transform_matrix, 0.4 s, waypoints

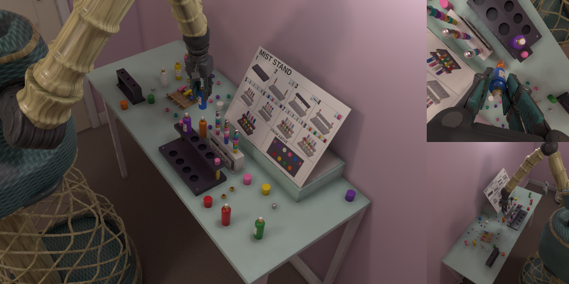R 619 -136 1006, 6 0 -100, -52 85 -3, 27. Base. Camera 25 -1104 1901, 39 59 -71, 83 -55 0
matrix: -0.852 -0.519 0.062 0.619 -0.520 0.854 0.001 -0.136 -0.053 -0.031 -0.998 1.006; gripper: 0.027
base: 0.000 0.000 0.000

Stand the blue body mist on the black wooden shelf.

matrix: -0.794 -0.605 0.056 0.556 -0.606 0.796 0.001 -0.270 -0.046 -0.033 -0.998 0.996; gripper: 0.000
